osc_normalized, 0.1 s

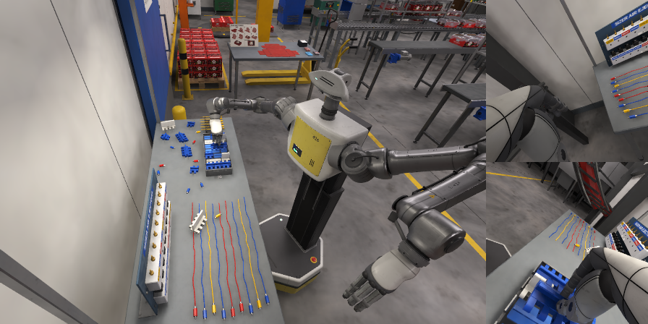R 340 -480 155, 2 2 -100, 38 93 3, 0, tips 17 39 134, 18 57 135, 7 49 68, -11 47 60. L 404 538 404, 0 0 -100, -100 0 0, 104, tips 9 10 133, 25 -112 135, 6 -113 135, -11 -113 131. Base. Camera 844 563 1066, -41 -61 -68, -86 51 5

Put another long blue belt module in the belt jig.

[-0.020, -0.004, -0.062, 0.000, -0.005, 0.005, 1.00, 0.000, 0.000, 0.000, 0.000, 0.000, 0.000, 0.000, 0.000, 0.000, 0.000, 0.000, 0.000, 0.000, 0.000, 0.000, 0.000, 0.000, 0.000, -1.00, 0.000, 0.000, 0.000, 0.000, 0.000, 0.000, 0.000, 0.000, 0.000, 0.000, 0.000, 0.000, 0.000, 0.000, 0.000]
